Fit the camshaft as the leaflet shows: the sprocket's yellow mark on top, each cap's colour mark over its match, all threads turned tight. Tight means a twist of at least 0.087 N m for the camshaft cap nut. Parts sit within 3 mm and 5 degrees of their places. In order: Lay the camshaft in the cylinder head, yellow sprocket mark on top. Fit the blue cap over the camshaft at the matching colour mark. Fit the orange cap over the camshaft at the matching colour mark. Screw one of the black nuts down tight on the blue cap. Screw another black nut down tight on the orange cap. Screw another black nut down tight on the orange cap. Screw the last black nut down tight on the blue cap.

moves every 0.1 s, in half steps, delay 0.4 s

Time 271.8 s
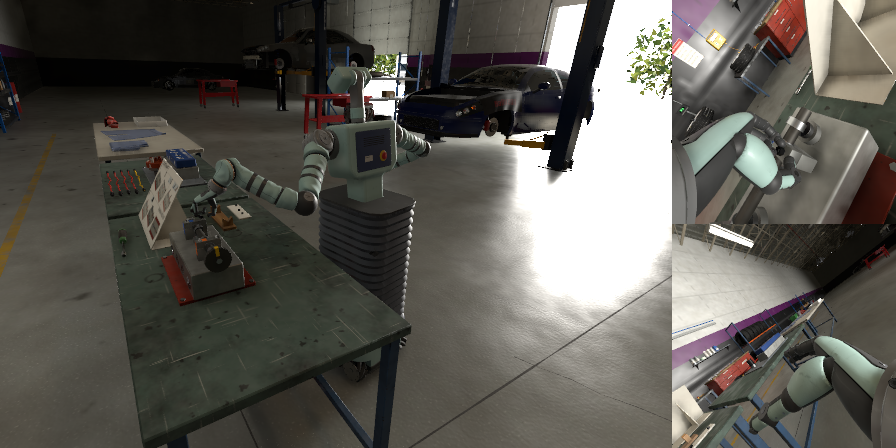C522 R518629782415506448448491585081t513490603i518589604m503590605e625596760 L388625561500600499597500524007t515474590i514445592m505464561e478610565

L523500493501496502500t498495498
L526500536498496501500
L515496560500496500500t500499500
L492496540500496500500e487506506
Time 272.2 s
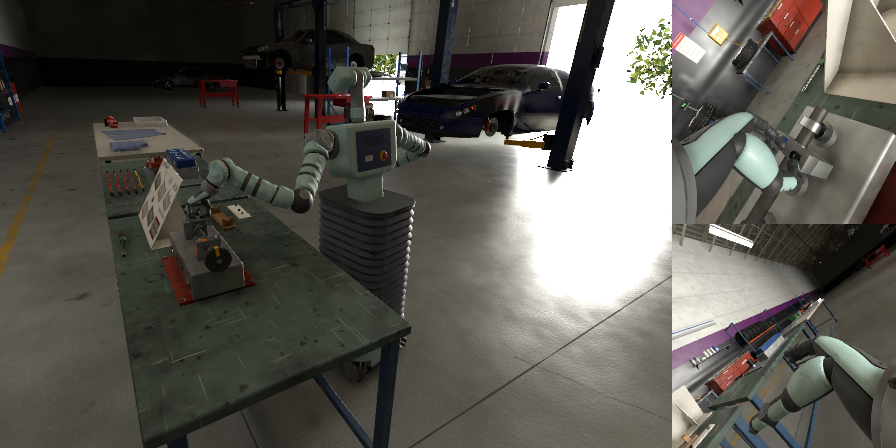C522 R518629782415505448448491585081t513490603i518589604m503590605e625596760 L384624553500600500596500527009t515477592i515447592m505464562e474609565

L477496505499496498500e472500505
L478496463500496500500e477492499
L489498439500496500500e489492497
L510498459500496500500
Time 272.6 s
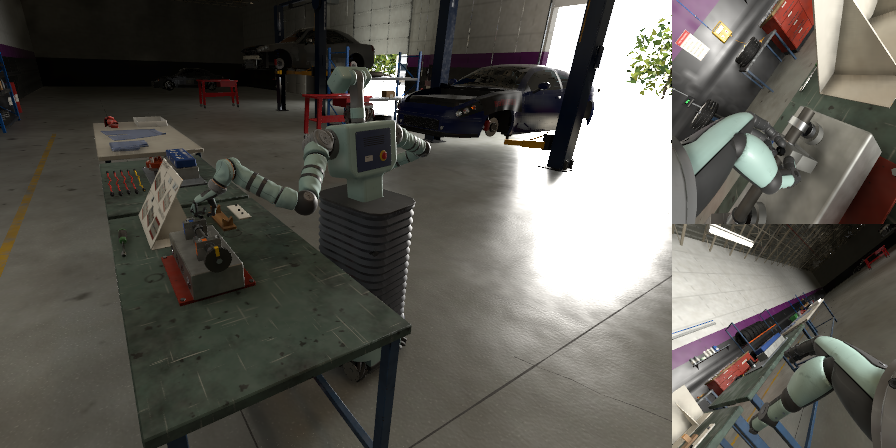C522 R518629782415506448448491585081t513490603i518589604m503590605e625596760 L387625561499600500595501530007t514474591i514445593m505464562e478610565

L525498494500496500500t498495497
L522500537500496500500
L511498561500496500500
L489496539500496500500
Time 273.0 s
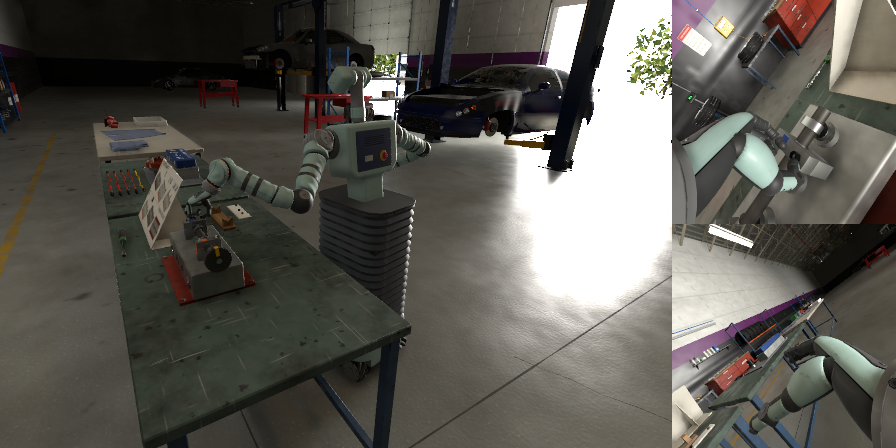C522 R518629782415505448448491585081t513490603i518589604m503590605e625596760 L384624553500600499594500533009t515477592i515447592m505464562e474609565

L475496502500496500500i501504498
L481496460500496500500
L493496439500496500500t500500501
L514498458500496500500
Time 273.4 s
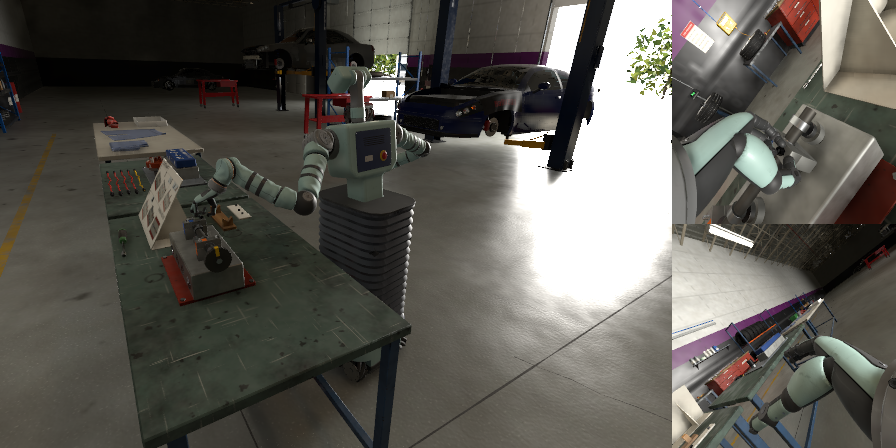C522 R518629782415506448448491585081t513490603i518589604m503590605e625596760 L387625561500600499593500536007t515474590i514445593m505464562e477610565

L527502487500496500500t493495498e524512503
L521504531501496502500t496496498
L506500559500496500500t499499499
L488496540500496500500
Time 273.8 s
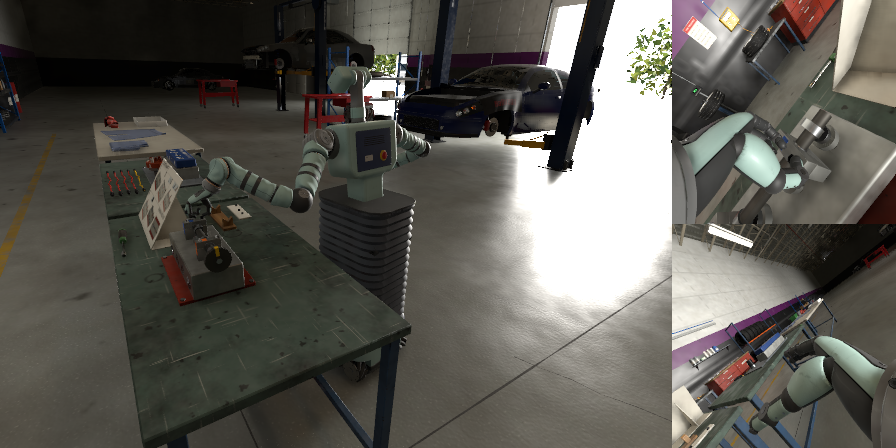C522 R518630783415505448448491585081t513490603i518589604m503590605e625596760 L384624555500600499592500539011t521479592i515447591m505464562e473608565

L476496504500496500500
L483496461500496500500
L497496438500496500500
L516498459500496500500
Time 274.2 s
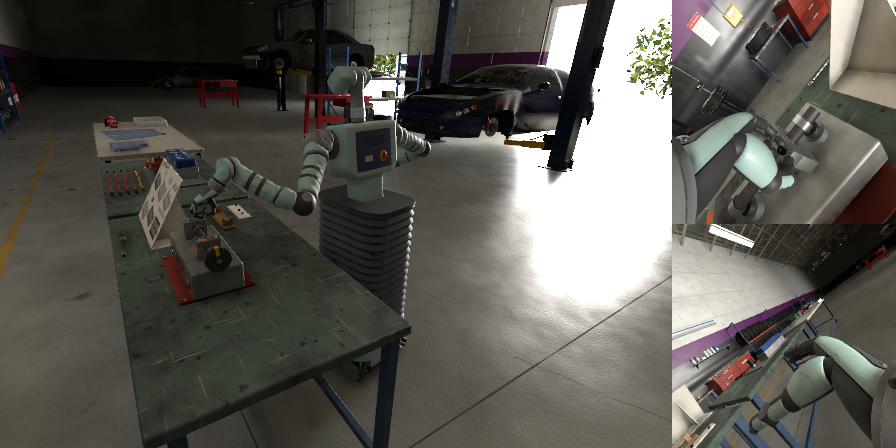C522 R518629781415506448448491585081t513490603i518589604m503590605e625596760 L387625560500600500591500542007t514474590i514444592m505464562e476611565

L525502494500496500500
L516502537500496500500
L502498560500496500500
L485496538500496500500e479506507
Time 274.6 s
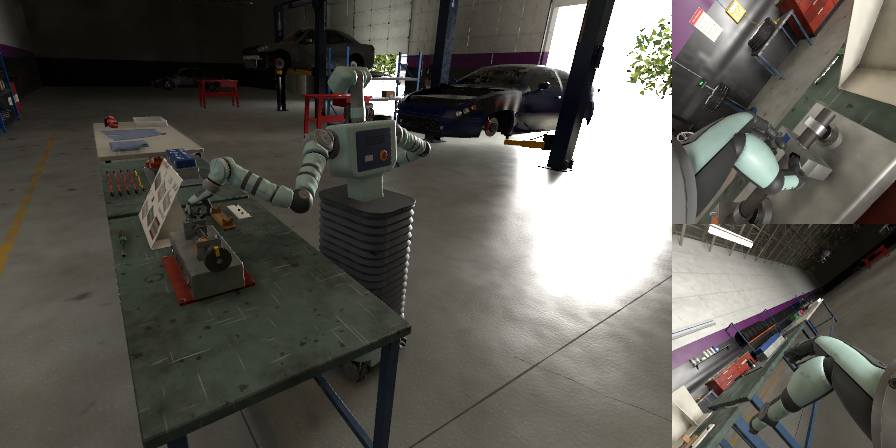C522 R518629783415505448448491585081t513490603i518589604m503590605e625596760 L385624554500600499589500545009t517477592i515447592m505464562e473609565

L475496502500496500500
L485496461500496500500
L503496436500496500500
L519498460500496500500
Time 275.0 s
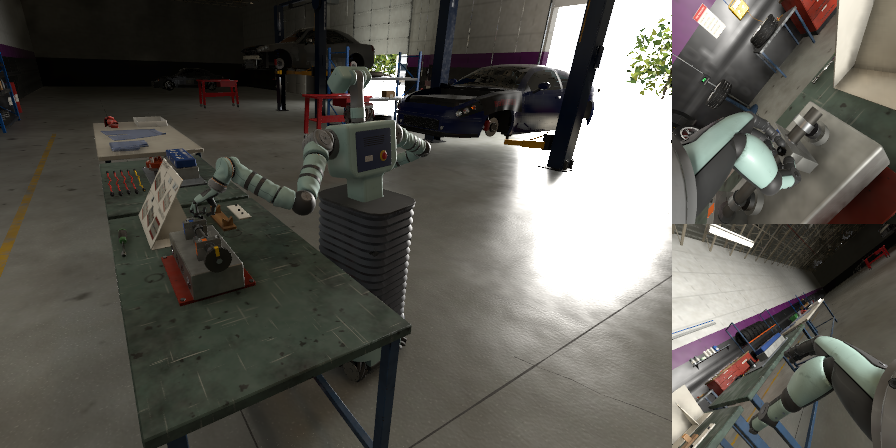C522 R518629782415506448448491585081t513490603i518589604m503590605e625596760 L387625561500600500588501548007t514474590i515445592m505464562e476610565

L525502494500494500500
L514502537
L499498561500496500500
L482496537500496500500
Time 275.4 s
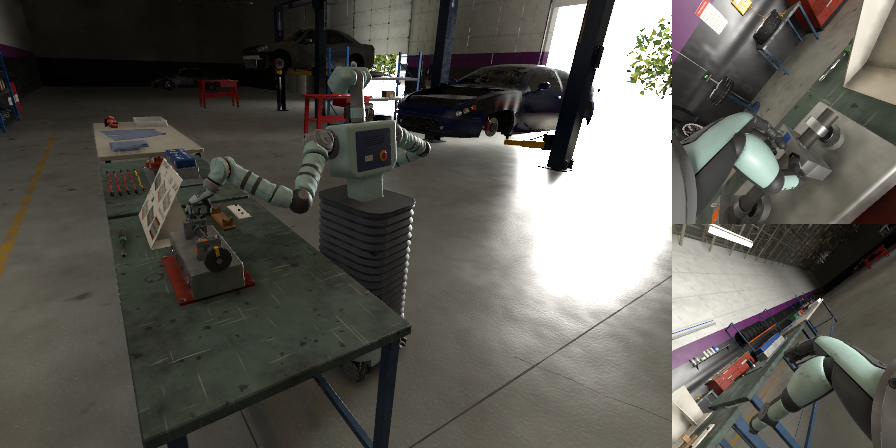C522 R518629783415505448448491585081t513490603i518589604m503590605e625596760 L385624554500600499586500551009t517477592i515447592m505464562e473609565

L477496499500496500500
L487496458500496500500
L505498437500496500500
L521498462500496500500e516504499
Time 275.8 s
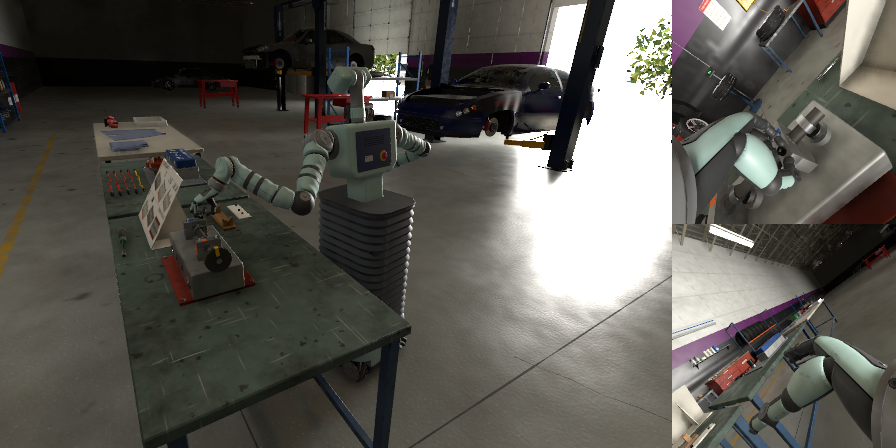C522 R518629782415506448448491585081t513490603i518589604m503590605e625596760 L387625561500600500584500554007t514474590i515445592m505464562e475610565

L528500489500496500500t495495498
L518502503
hold
hold
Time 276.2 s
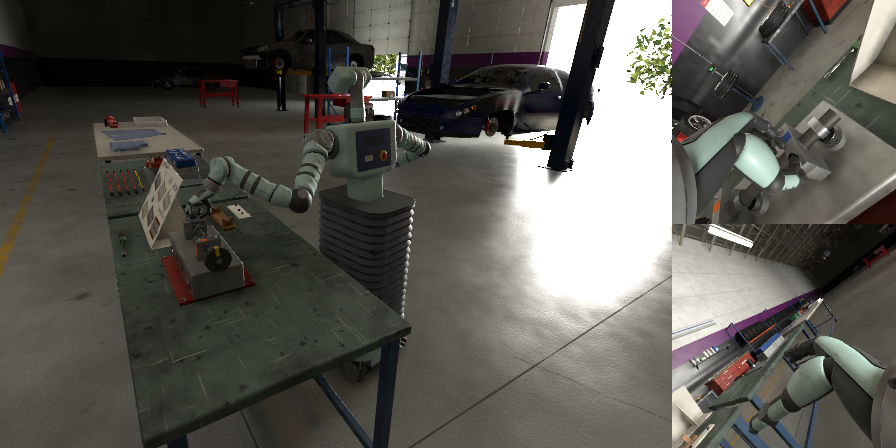C522 R518630783415505448448491585081t513490603i518589604m503590605e625596760 L386624554500600499583500556009t517477592i515447592m505464562e473609565

hold
hold
hold
L494498533500498500500
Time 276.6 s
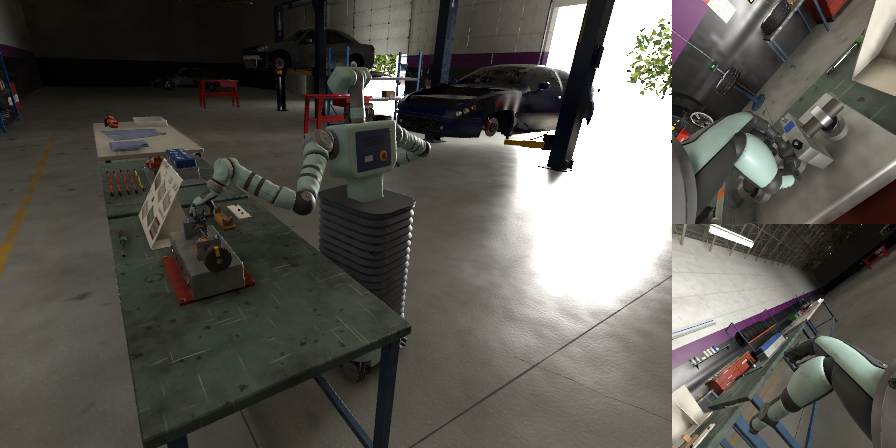C522 R518629782415506448448491585081t513490603i518589604m503590605e625596760 L388625554500600500582500557006t515474590i515447591m505464562e476610565

L488498561500496500500
L480496536500496500500
L476496497500496500500
L490496457500496500500
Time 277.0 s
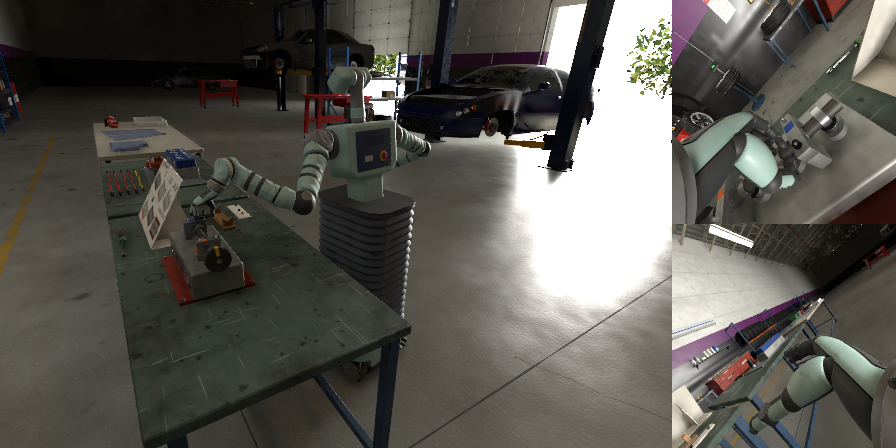C522 R518629782415505448448491585081t513490603i518589604m503590605e625596760 L388625555500600500582500557006t515474590i515447591m505464562e476610565

L510496438501496502500
L524498463500496500500
L527500500500496500500
L510500539500494500500
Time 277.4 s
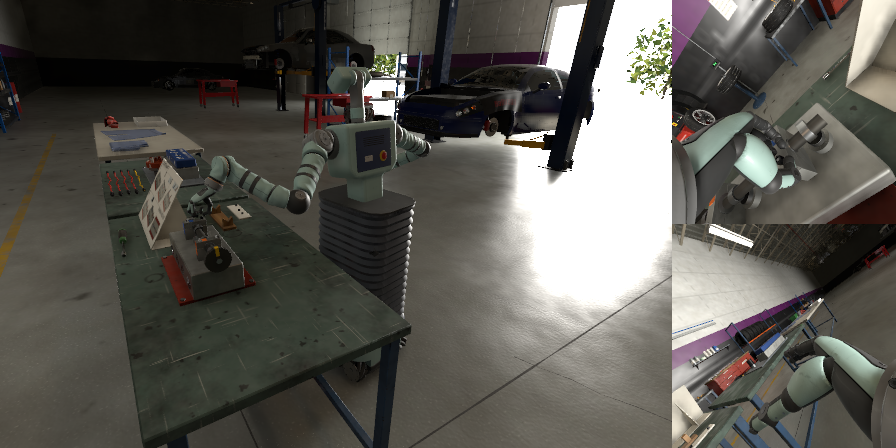C522 R518629782415505448448491585081t513490603i518589604m503590605e625596760 L384625559500600500580500560006t515474590i515447592m505464562e471610566

L490498560e480510511
L477496535500496500500
L476498497500496500500
L493496458500496500500
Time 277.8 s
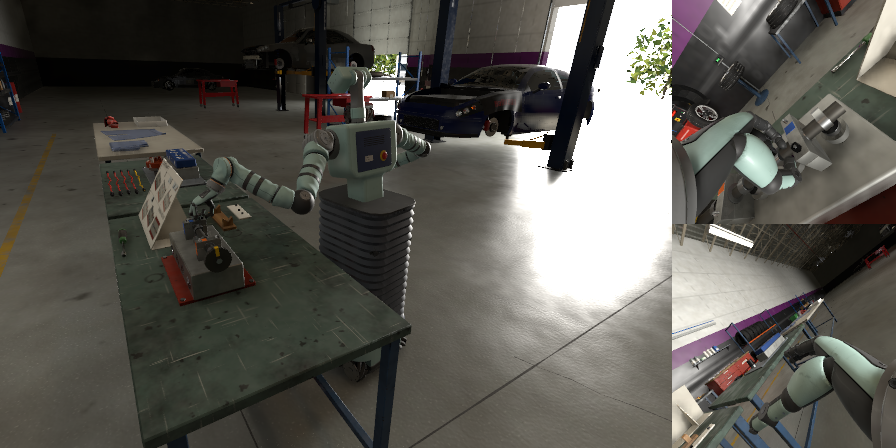C522 R518629782415505448448491585081t513490603i518589604m503590605e625596760 L388625555500600500578500562006t515474591i515447591m505464562e475610565

L513496437
L526498464500498500500
L527500500
L508500539
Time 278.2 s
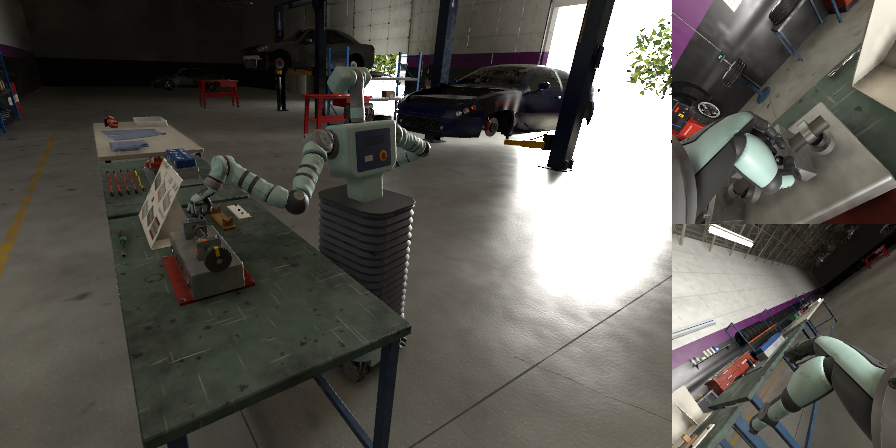C522 R518629782415505448448491585081t513490603i518589604m503590605e625596760 L384625559500600500576500565006t515474590i515447592m505464562e470610567

L488498561
L476496535
L475498495
L494496456
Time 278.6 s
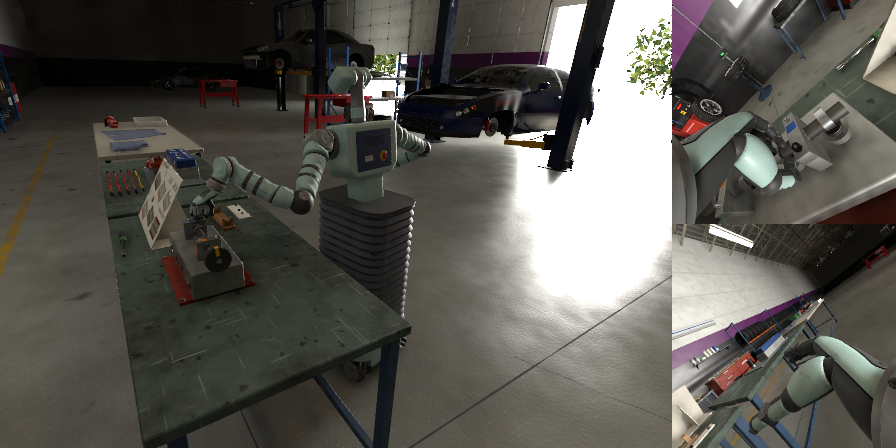C522 R518629782415505448448491585081t513490603i518589604m503590605e625596760 L388625555500600500575500566006t515474591i515447591m505464562e474610566

L516496438
L526498464
L527500500
L506500540
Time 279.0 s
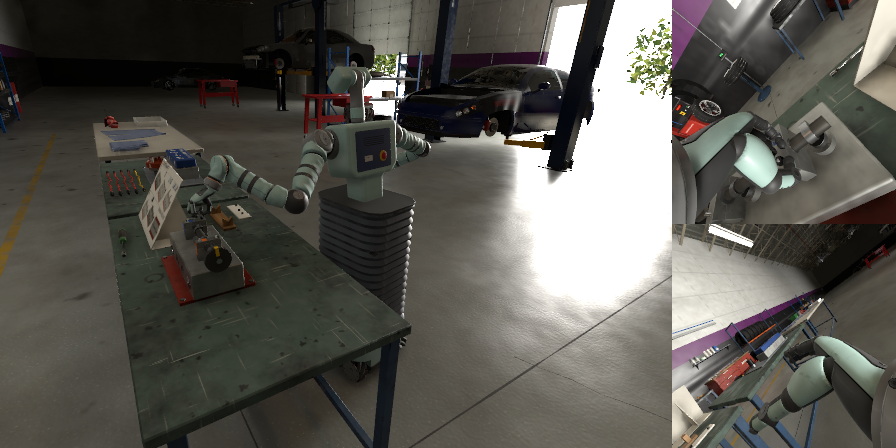C522 R518629782415505448448491585081t513490603i518589604m503590605e625596760 L384625559500600500575500566006t515474590i515447592m505464562e469610566

L488500561
L476498535
L475498495
L495494458
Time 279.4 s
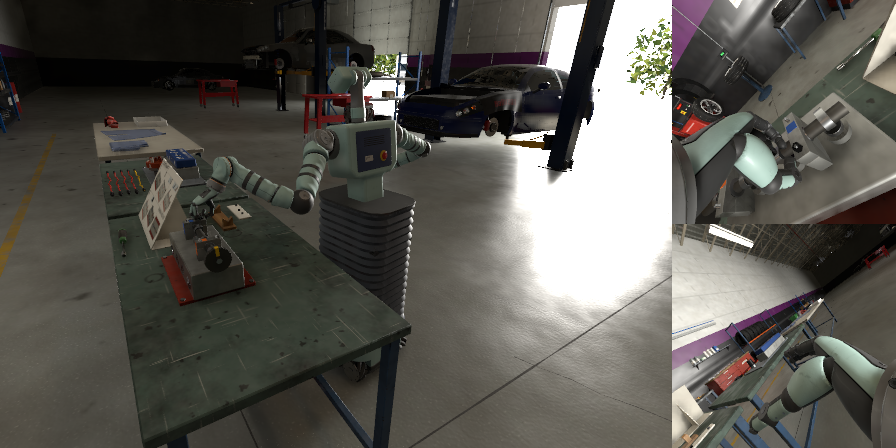C522 R518629782415505448448491585081t513490603i518589604m503590605e625596760 L388625555500600500575500566006t515474591i515447591m505464562e474610565

L516496438
L526498464
L527500500
L506500540e501514508
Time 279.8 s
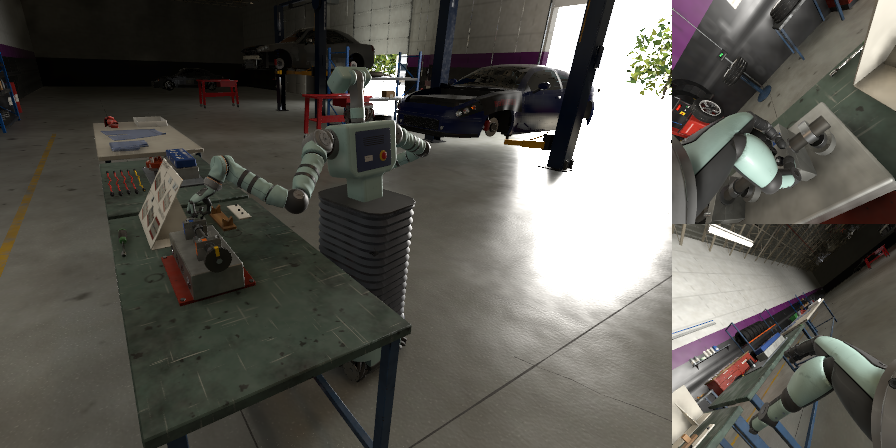C522 R518629782415505448448491585081t513490603i518589604m503590605e625596760 L384625559500600500575500566006t515474590i515447592m505464562e470609566

L487498559
L476496535
L476498497
L494496456
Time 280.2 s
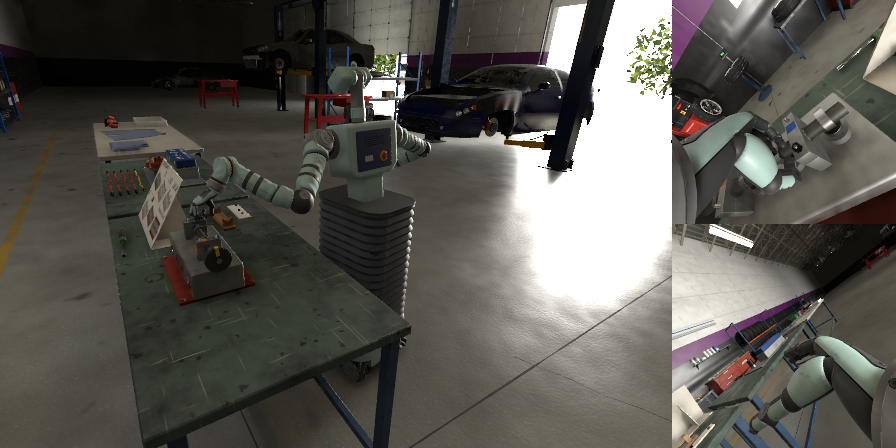C522 R518629782415505448448491585081t513490603i518589604m503590605e625596760 L388625555500600500575500566006t515474591i515447591m505464562e474609565

L515496436
L528498464
L530502497t495495498
L510502537t496496498
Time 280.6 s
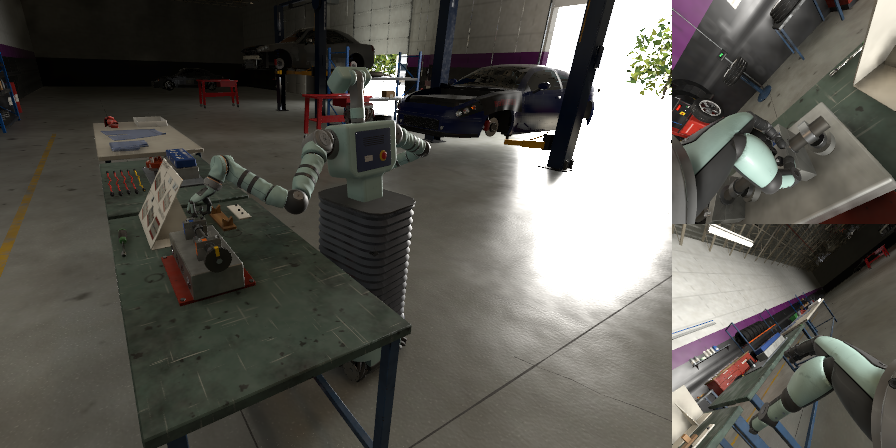C522 R518629782415505448448491585081t513490603i518589604m503590605e625596760 L383625559500600500575500566006t515474590i515447592m505464562e469610567

L487500559t499499500
L476496535
L474496498
L493496458
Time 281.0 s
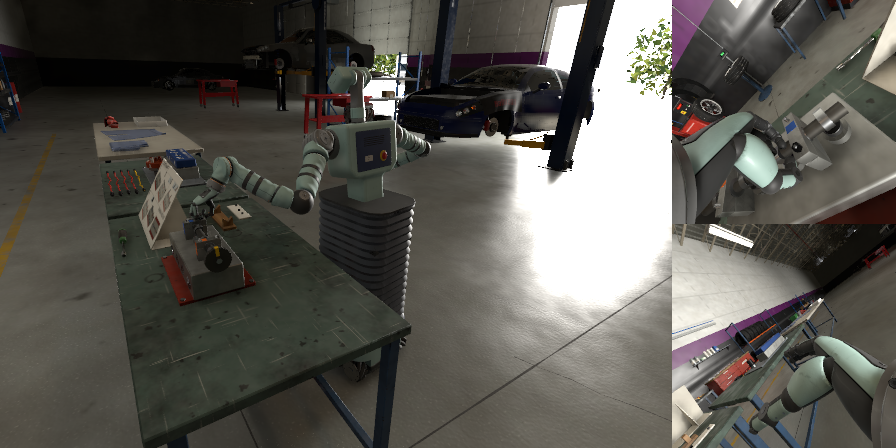C522 R518629782415505448448491585081t513490603i518589604m503590605e625596760 L388625555500600500575500566006t516474590i515447591m505464562e474610565

L516498438
L528498464
L530500495t495495497
L511500522t497497498
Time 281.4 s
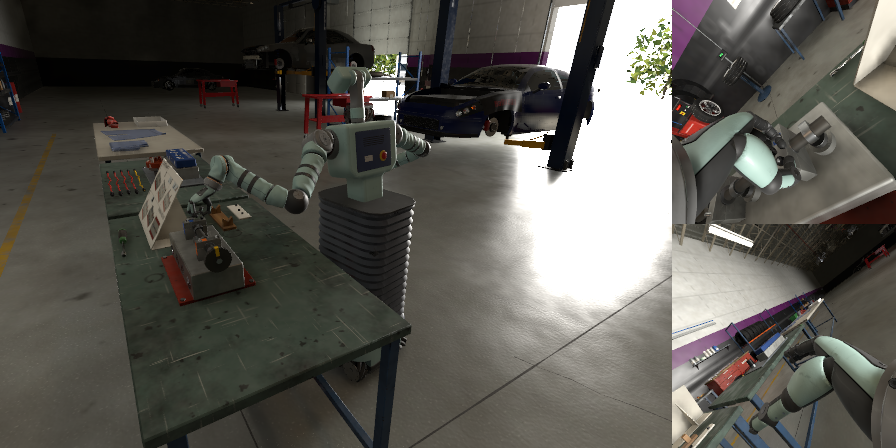C522 R518629782415505448448491585081t513490603i518589604m503590605e625596760 L383625559500600500575500566006t515474591i515447592m505464562e469610566

L496498535
L489498539
L486496534
L481498514
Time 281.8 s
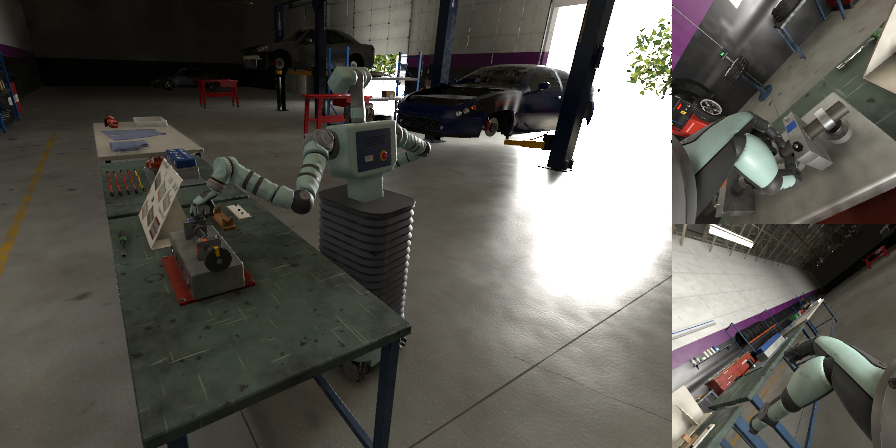C522 R518629782415505448448491585081t513490603i518589604m503590605e625596760 L389625555500600500575500566006t515474590i515447591m505464562e474610565

L480496490i500503499
L491496471t501500501i500501500
L505498463
L513498462
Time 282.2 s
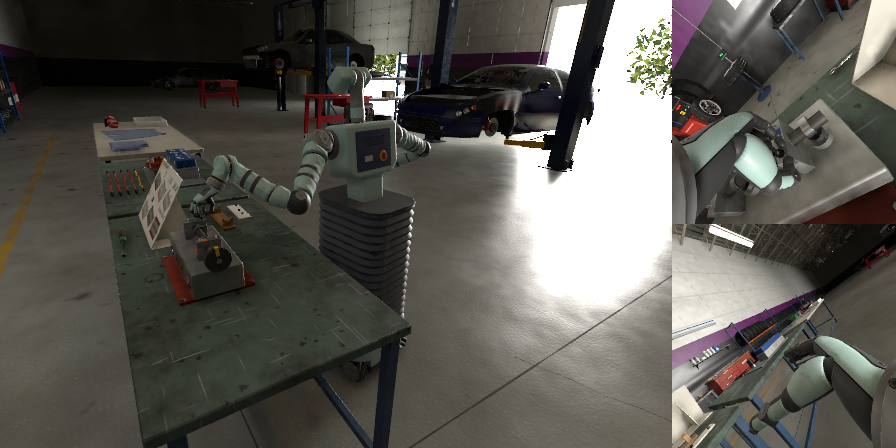C522 R518629782415506448448491585081t513490603i518589604m503590605e625596760 L386625561500600500575500566006t514474590i515446592m505464562e472610566

L516498465t498498499
L523500480
L525502498t495494497
L514500506t499498499e512510505
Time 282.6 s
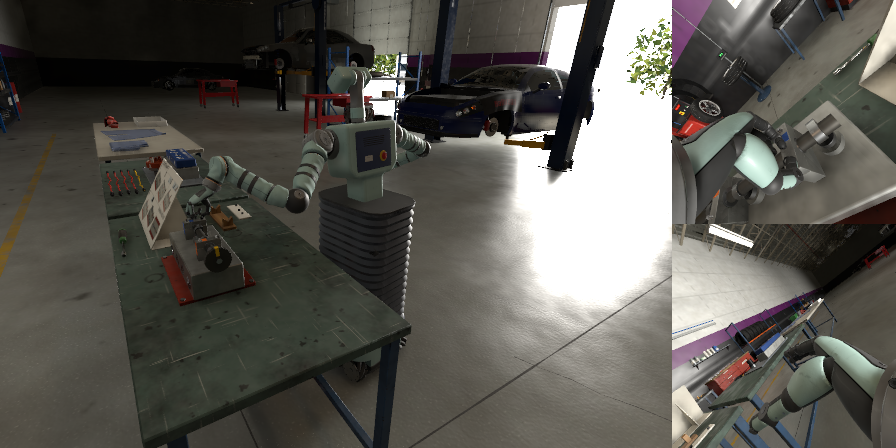C522 R518629782415505448448491585081t513490603i518589604m503590605e625596760 L384625556500600500575500566009t518477592i515447592m505464562e470609566

L506498504
hold
hold
hold
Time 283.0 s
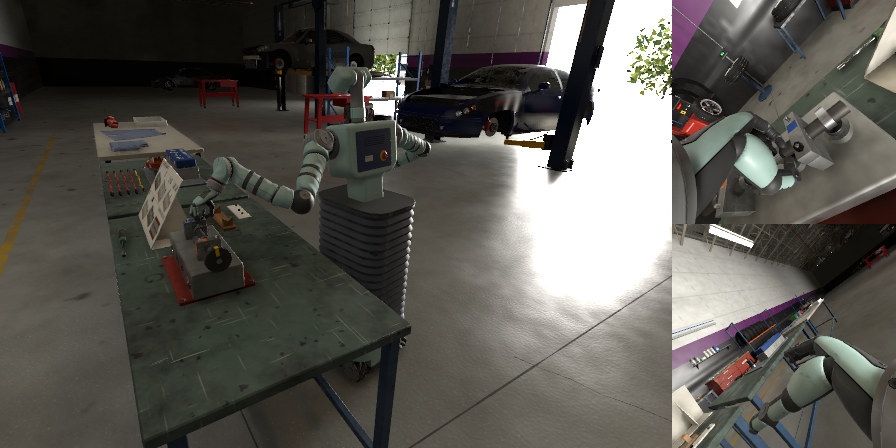C522 R518629782415505448448491585081t513490603i518589604m503590605e625596760 L389625554500600500575500566006t514474590i515447592m505464562e474609565

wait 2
L496498506500506500500
L489496512501512502500
L487496513501512502500
L488498510500512500500
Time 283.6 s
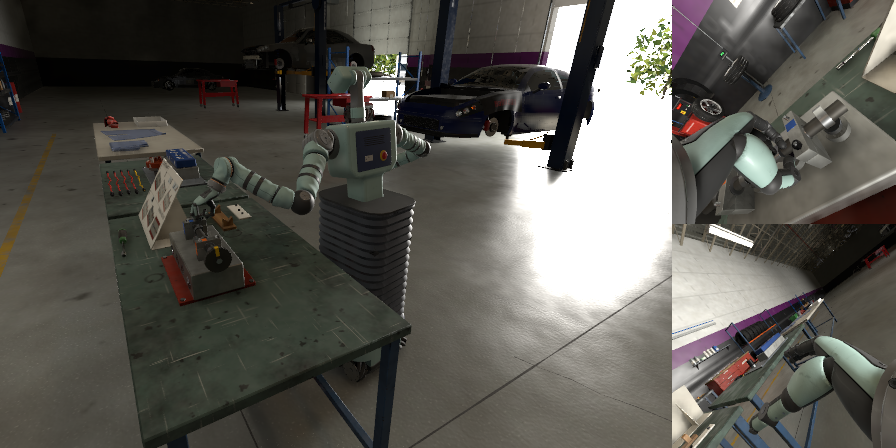C522 R518629782415505448448491585081t513490603i518589604m503590605e625596760 L389625554500600500575500566005t514473590i515447592m505464562e475610565

L494498506
hold
hold
hold
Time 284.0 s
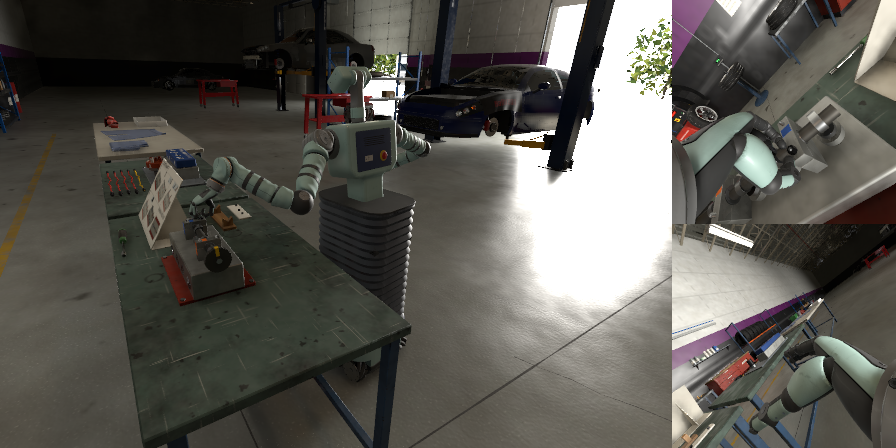C522 R518629782415505448448491585081t513490603i518589604m503590605e625596760 L387625556499600500579501561005t514473590i515447592m505464562e474610566

Lt500497500i500505500
L502496499500498500500
Lt500497500i501505500
L500498500t500497500i500501500
L500498500500502500500t501498499i501504498
L502498499500506500500t501498498m500500499
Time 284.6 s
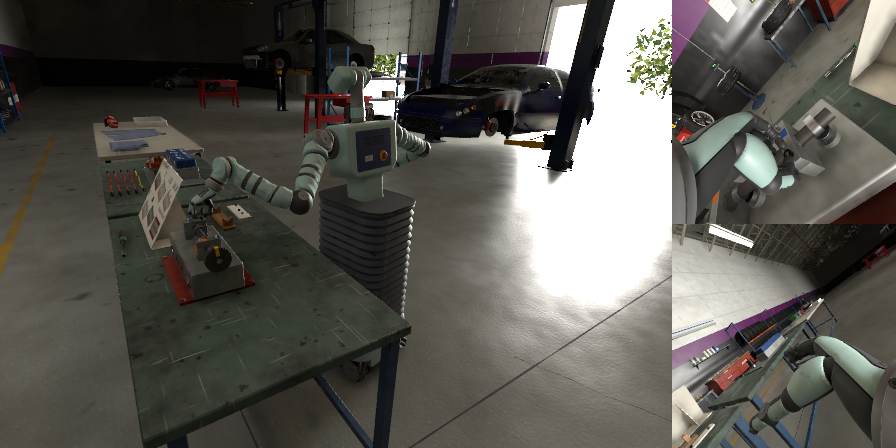C522 R518629782415505448448491585081t513490603i518589604m503590605e625596760 L386625557500600500581500558004t514473590i515448592m505464562e473610566

L499498498500522500500t501497498i501505497m500500498
L500498500500540500500i501506497
L500498500500548500500m500500498
L500498500500550500500t500495498i501506497
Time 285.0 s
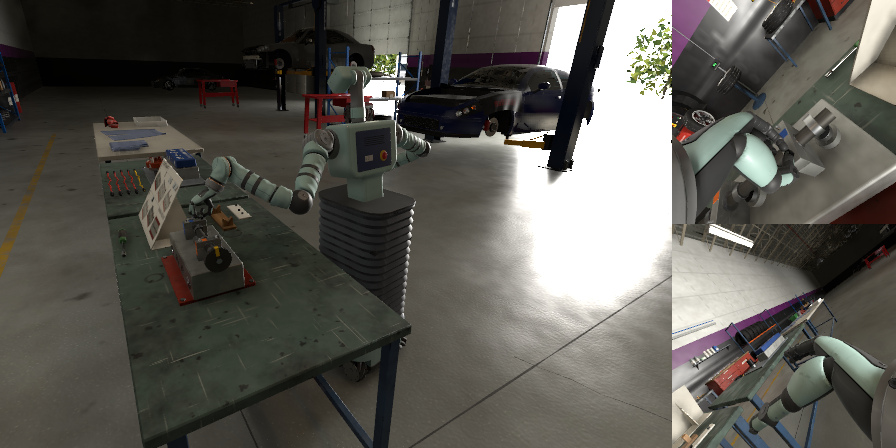C522 R518629782415505448448491585081t513490603i518589604m503590605e625596760 L386625557500600500581500559001t514471591i515451592m505464562e473610566

L500498500501550502500i501506497m500500498e504502501
L500498500501550502500t500494498i501507497
L500498500500550500500
L499500498500550500500t500492497i501508496e487494498
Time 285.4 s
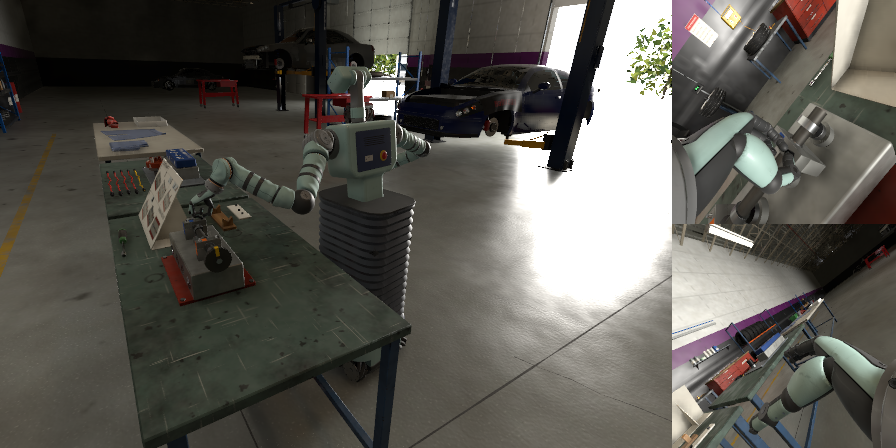C522 R518629782415505448448491585081t513490603i518589604m503590605e625596760 L386625557500600500593500536000t515471590i516452592m505464560e475609565

L499500498500550500500t500492496i502509495m500500499
L500500500500546500500t500491496i502510495
L499500498500528500500t500490495i502510494
hold
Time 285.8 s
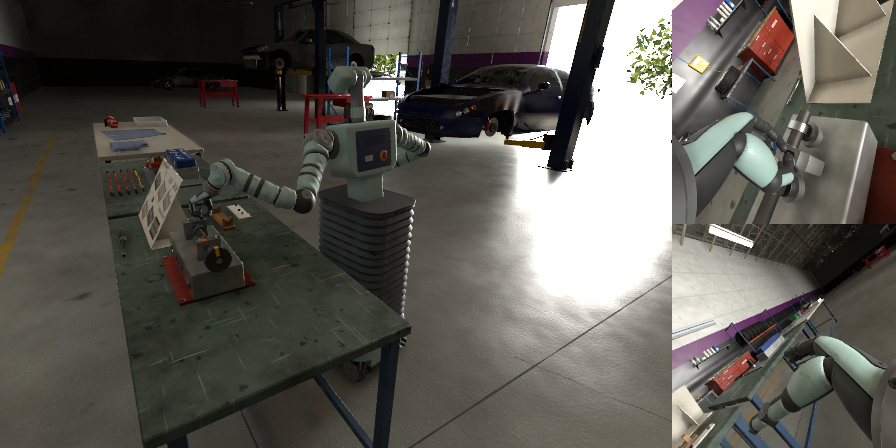C522 R518629782415505448448491585081t513490603i518589604m503590605e625596760 L385624557499600500600501498000t515471590i515452592m505464559e475608564

Lt500489494i502511493m500499499
hold
Lt501491496i502509495
Lt500497499i501503499m500501500
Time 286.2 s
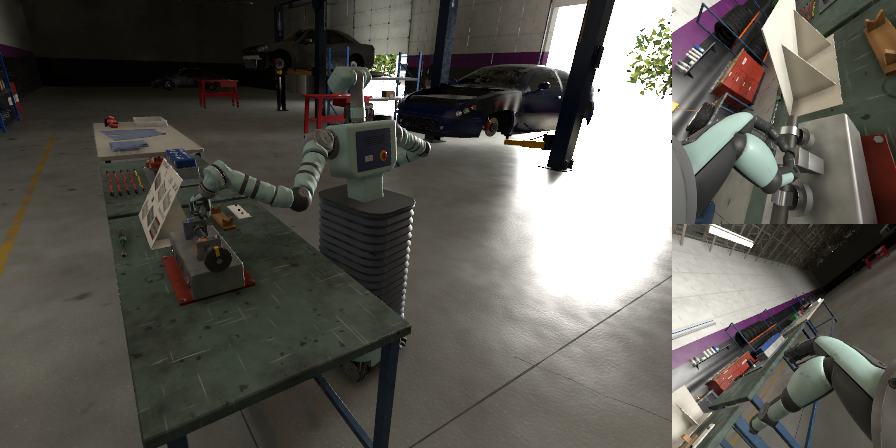C522 R518629782415505448448491585081t513490603i518589604m503590605e625596760 L385624557499600501595501467000t515471590i516453592m506464558e472606564

Lt500501500i500499500m500501501
L502500499t500502500
Lt499503500i499497500
Lt500503500i499497500
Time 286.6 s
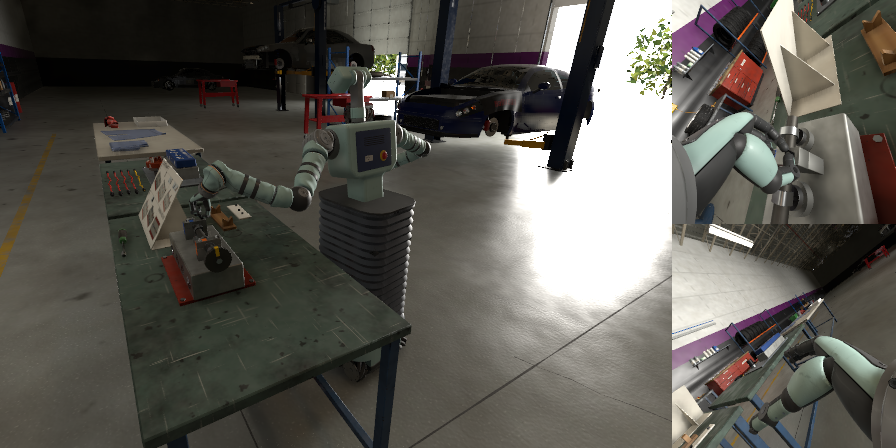C522 R518629782415505448448491585081t513490603i518589604m503590605e625596760 L385624557499600501594501467001t516471590i516453592m506463557e472606564

Lt500506500i499493500m500500501
Lt499504500m500500503
Lt499502500m500500503
Lm500500503
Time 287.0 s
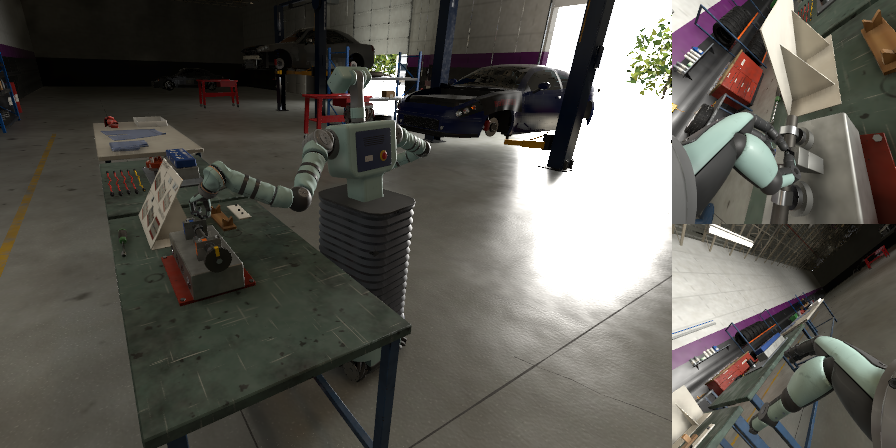C522 R518629782415505448448491585081t513490603i518589604m503590605e625596760 L385625557499600500594501467003t515473590i516451592m506464558e472606564

hold
L500496500
L500494500
L502488499
L502482499
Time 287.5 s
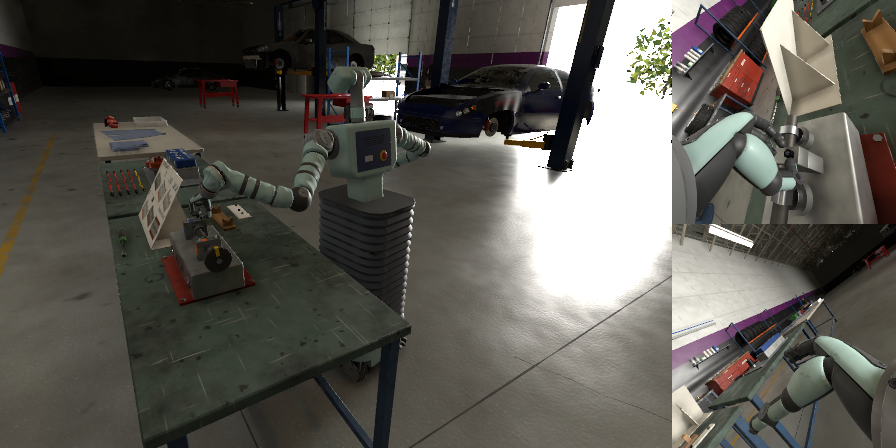C522 R518629782415505448448491585081t513490603i518589604m503590605e625596760 L385625557499600501595501467010t515477590i515445592m506464561e472606564

L502478499
L501476502
L500480500
L502486499
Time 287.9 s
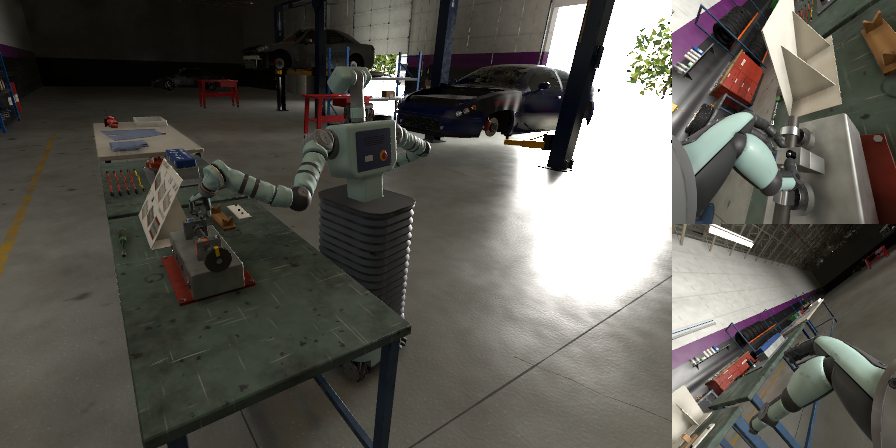C522 R518629782415505448448491585081t513490603i518589604m503590605e625596760 L385623557499600500595501467010t514477590i515444592m506464562e472606563

L502492499
hold
hold
Lt500499500i500501499
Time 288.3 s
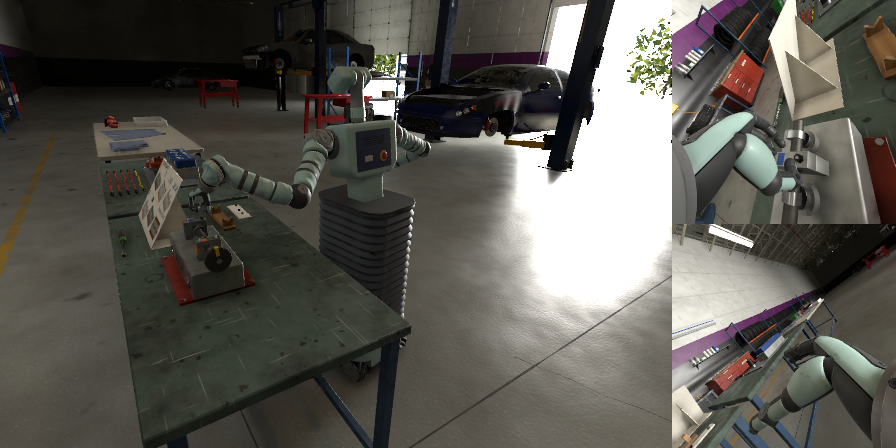C522 R518629782415505448448491585081t513490603i518589604m503590605e625596760 L385619557499600500595501467010t514477590i515444592m506464562e472603562

Lt501494498i501507497m500500499
Lt500498500i500502500m500500501
Lt500495498i500504498m500499500
Lt501488495i502511495m500500498
Lt500502500i500500501m500500501
Lt500504503i499496503
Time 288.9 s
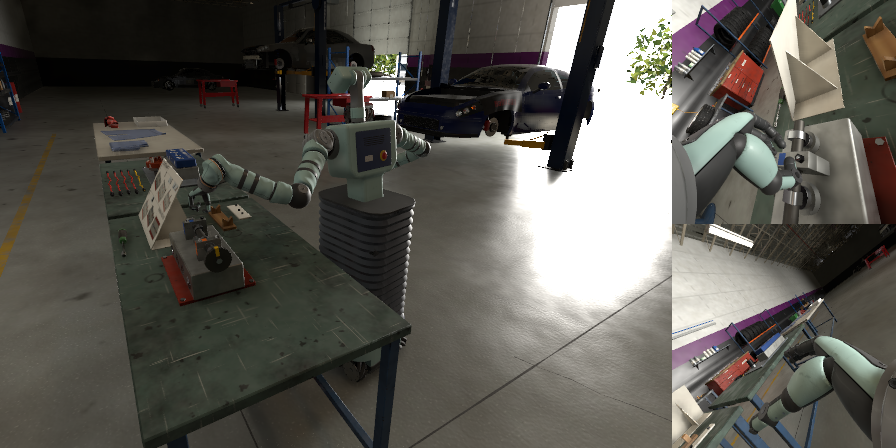C522 R518629782415505448448491585081t513490603i518589604m503590605e625596760 L385619557499600501595501467006t515474590i515448590m506464561e472603562

Lt499506503
hold
hold
L500508500497502499500i500499500e496510506
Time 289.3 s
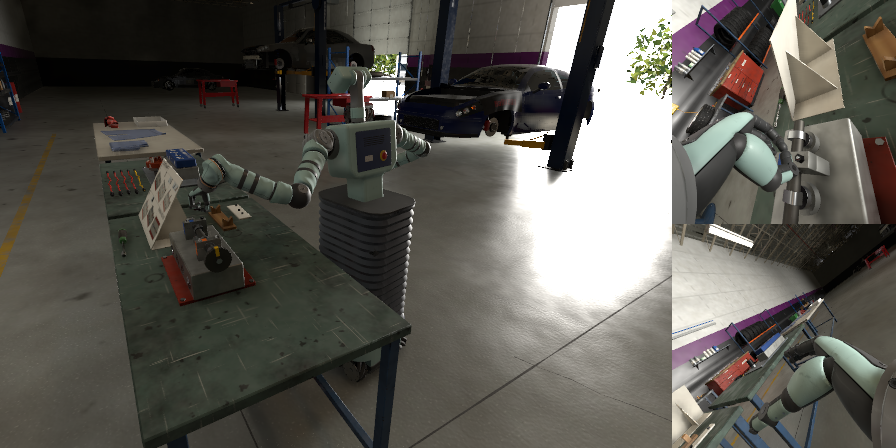C522 R518629782415505448448491585081t513490603i518589604m503590605e625596760 L385619557499600501595501467000t515470588i516452590m506464562e472603562

L501518502
L501522502
L500520500
L500512500
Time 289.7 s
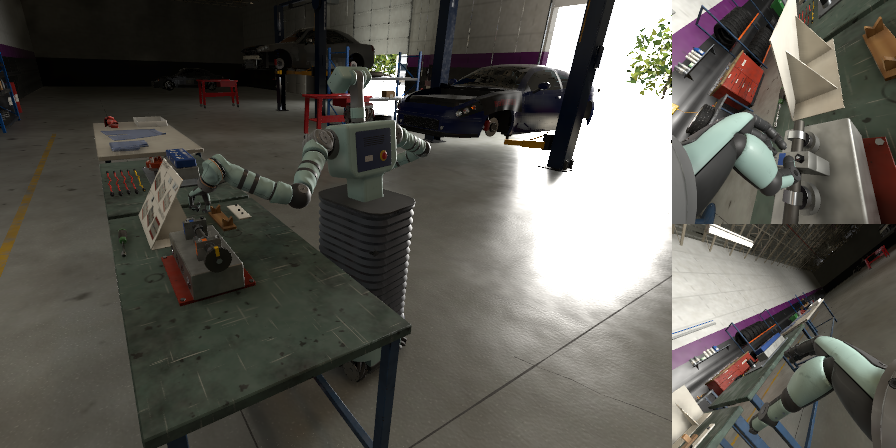C522 R518629782415505448448491585081t513490603i518589604m503590605e625596760 L385619557499600500594501467005t514474590i515448592m506464563e472603562

L502502499
hold
hold
hold
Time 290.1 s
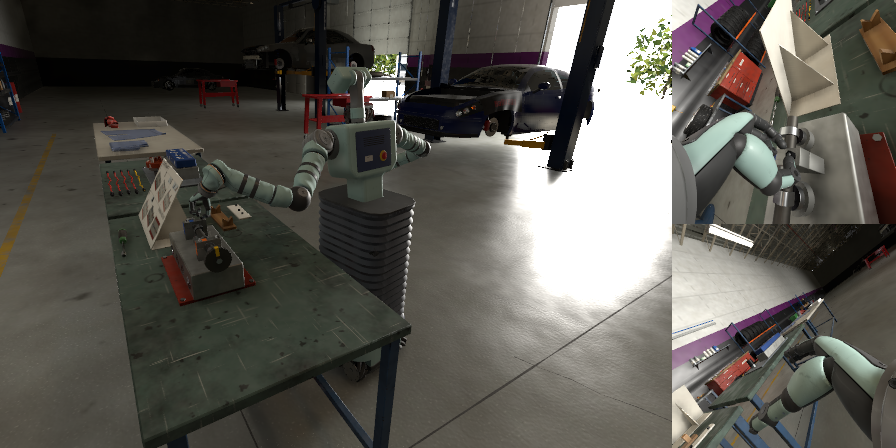C522 R518629782415505448448491585081t513490603i518589604m503590605e625596760 L385624557500600500594500467006t514474590i515447592m506464563e472606564

L499496498
L497496484
L497496478500498500500
L519496507500492500500
L538496538500484500500
L516496537500480500500e525516505
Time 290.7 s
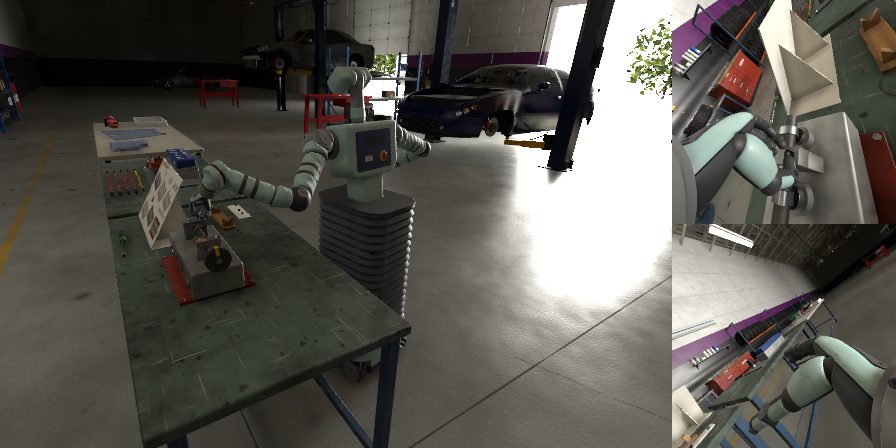C522 R518629782415505448448491585081t513490603i518589604m503590605e625596760 L385625557500600499594500467006t514474590i515447592m506464563e472606564

L482498516500480500500
L462498479500480500500
L461498450500478500500
L491498459500478500500t499499500
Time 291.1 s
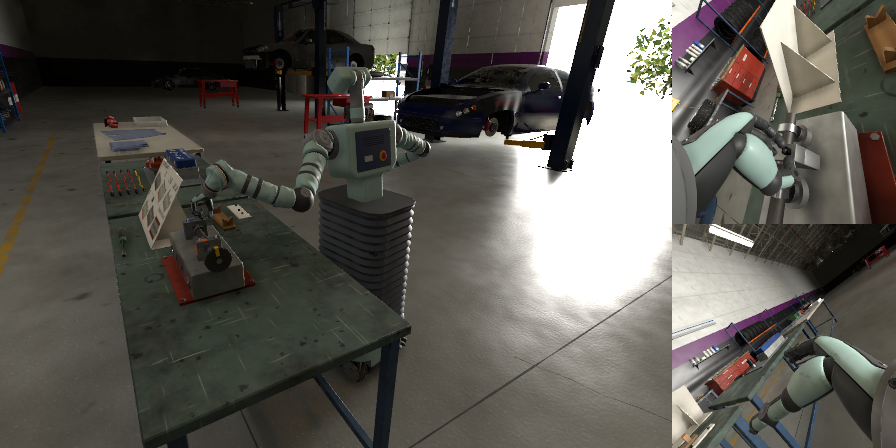C522 R518629782415506448448491585081t513490603i518589604m503590605e625596760 L388624558500600499596500473007t514474590i514444593m506464563e476607563

L520502479500480500500
L531504517500480500500t494496498e539516502
L530500549500480500500t499499499e535518505
L505496541500480500500
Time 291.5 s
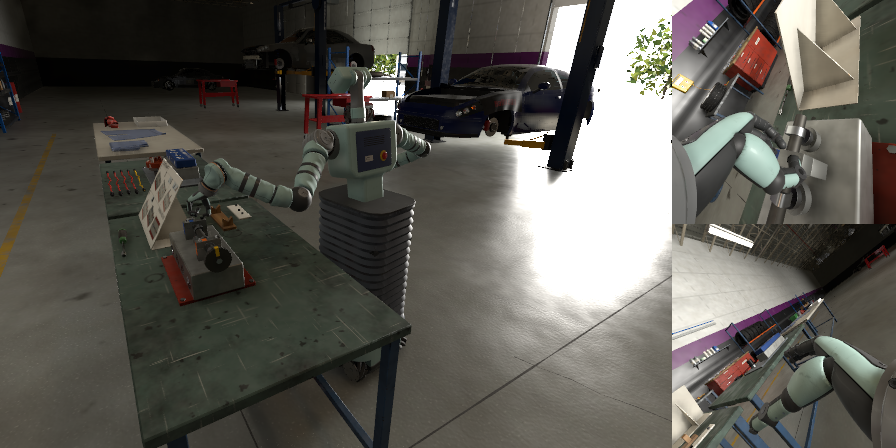C522 R518629783415505448448491585081t513490603i518589604m503590605e625596760 L383624556500600500599500488011t523479593i515447592m506464563e471606564

L478496511500480500500
L469496470500480500500
L479498442500480500500
L506498458501480502500
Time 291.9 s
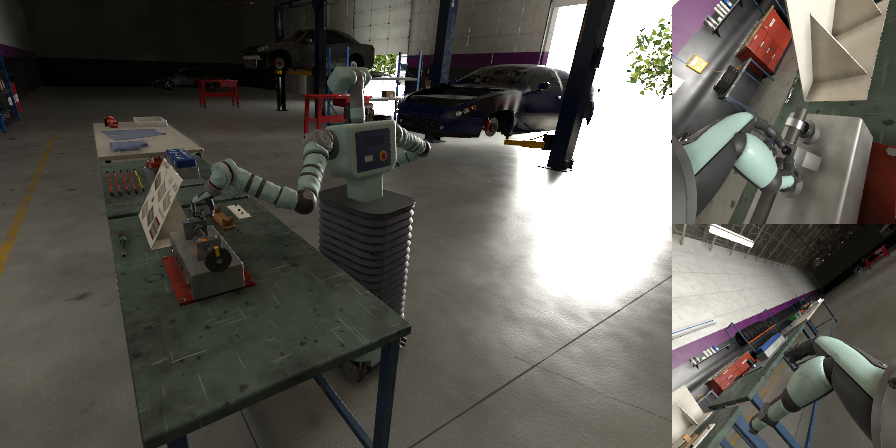C522 R518629782415506448448491585081t513490603i518589604m503590605e625596760 L388625559500600499600500504007t514474590i514444593m506464563e478609564

L524502488501480502500t495494497
L523502533500480500500t498497499
L513498559499480498500e506512506
L492496540500480500500e483504505
